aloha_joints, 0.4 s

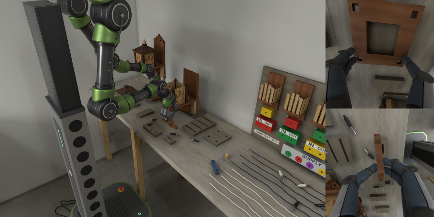R joints -12 -21 113 -9 -52 -166, 393 -171 952, 1 0 -100, -100 -1 -1, 7, tips 0 -11 144, 12 13 146, -12 13 146. L joints 10 21 50 12 -32 162, 623 307 857, -1 0 -100, 100 1 -1, 108, tips 0 63 146, 12 -62 147, -12 -61 147. Torso joints 824. Base. Camera -338 -1136 1711, 50 71 -50, 81 -59 -3
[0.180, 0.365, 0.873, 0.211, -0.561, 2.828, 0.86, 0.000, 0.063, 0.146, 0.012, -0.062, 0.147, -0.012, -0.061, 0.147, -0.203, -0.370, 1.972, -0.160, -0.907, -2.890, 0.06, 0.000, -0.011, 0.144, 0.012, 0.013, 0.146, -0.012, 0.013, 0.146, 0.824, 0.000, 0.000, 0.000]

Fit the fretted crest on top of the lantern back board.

[0.180, 0.365, 0.872, 0.211, -0.560, 2.828, 1.00, 0.000, 0.075, 0.145, 0.012, -0.074, 0.146, -0.012, -0.074, 0.146, -0.291, -0.177, 2.174, -0.188, -1.315, -2.871, 0.00, 0.000, 0.015, 0.129, 0.012, -0.009, 0.135, -0.012, -0.012, 0.133, 0.824, 0.000, 0.000, 0.000]
